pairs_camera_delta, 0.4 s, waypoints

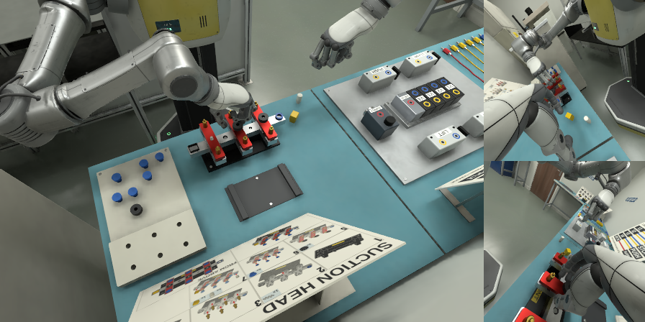R -24 -106 699, 0 52 86, 91 -36 21, 32, tips 15 27 134, 26 75 135, 7 75 135, -11 43 69. L 234 -261 726, 0 51 86, 90 -37 22, 28, tips 15 -20 122, 16 -82 123, 7 -47 80, -11 -43 71. Base. Camera 642, 0 -51 -86

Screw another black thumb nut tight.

R: position x=-4 y=+17 z=-10 rotation rx=+0.1 ry=+0.0 rz=+0.0 grip=-10 thumb thumb_x=+0 thumb_y=+0 thumb_z=+0 index index_x=+0 index_y=+0 index_z=+0 middle middle_x=-1 middle_y=-2 middle_z=-1 ring ring_x=+0 ring_y=+0 ring_z=+2 | L: position x=+0 y=+0 z=+0 rotation rx=+0.0 ry=+0.1 rz=+0.0 grip=+1 thumb thumb_x=+0 thumb_y=+1 thumb_z=+0 index index_x=+0 index_y=+0 index_z=+0 middle middle_x=+0 middle_y=+0 middle_z=+0 ring ring_x=+0 ring_y=+0 ring_z=+0 | base forward=+0 left=+0 turn_left=+0.0
